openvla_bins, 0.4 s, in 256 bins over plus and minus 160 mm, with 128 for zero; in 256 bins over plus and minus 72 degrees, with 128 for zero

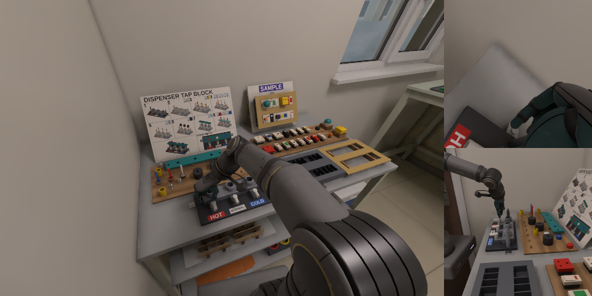R -52 170 550, 0 79 62, -99 9 -11, 15, tips 13 20 104, 13 58 106, 6 37 62. Camera 539, 0 -79 -62

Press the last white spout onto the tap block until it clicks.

128 135 132 128 128 128 48 128 128 128 128 128 128 128 128 128
